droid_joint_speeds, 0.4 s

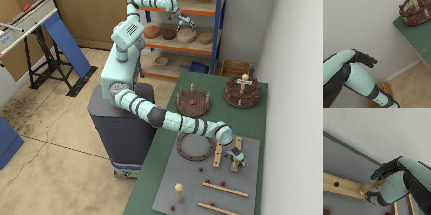R joints 106 67 -119 60 104 -53 73, 669 -484 951, 0 -1 -100, 79 -61 0, 25, tips 12 20 104, 20 58 105, 5 58 105. L joints 62 127 -30 123 131 -74 52, 401 369 1147, 0 0 -100, -100 0 0, 81, tips 13 10 103, 18 -89 104, 3 -90 105. Torso joints 207. Base. Camera 452 -1070 2014, -12 65 -75, 99 10 -8

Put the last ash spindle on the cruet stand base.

[-0.08, -0.04, 0.00, -0.01, -0.07, 0.08, 0.04, 0.69, 0.000, 0.000, 0.000, 0.000, 0.000, 0.000, 0.000, 0.000, 0.000, 0.00, 0.00, 0.00, 0.00, 0.00, 0.00, 0.00, 0.00, 0.000, 0.000, 0.000, 0.000, 0.000, 0.000, 0.000, 0.000, 0.000, 0.000, 0.000, 0.000, 0.000]
